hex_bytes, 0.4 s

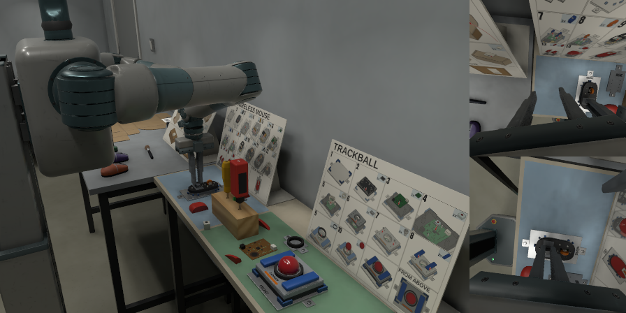R -155 604 1338, 0 100 0, 89 0 45, 13. L -177 524 1510, 0 100 0, 64 0 -77, 59. Base. Camera 656, -1 36 93, 100 3 0

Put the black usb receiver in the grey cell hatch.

80580682A800800800EDC8008008008008008008AA800800800
